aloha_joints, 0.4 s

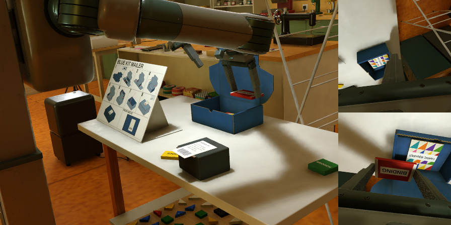R joints 75 21 -83 86 61 -83 63, 717 -64 147, 27 1 -96, -5 100 0, 109. L joints 82 47 -89 72 112 -56 -75, 771 286 208, 26 -52 -81, 96 5 27, 0. Torso joints 774. Base. Camera -246 -1100 516, 49 82 -29, 84 -54 -10
[1.427, 0.822, -1.559, 1.259, 1.948, -0.985, -1.315, 0.00, 1.302, 0.360, -1.447, 1.507, 1.069, -1.447, 1.095, 0.85, 0.774, 0.000, 0.000, 0.000]

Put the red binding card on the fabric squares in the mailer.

[1.427, 0.823, -1.559, 1.260, 1.948, -0.984, -1.315, 0.02, 1.282, 0.120, -1.475, 1.243, 1.030, -1.395, 1.092, 0.83, 0.774, 0.000, 0.000, 0.000]
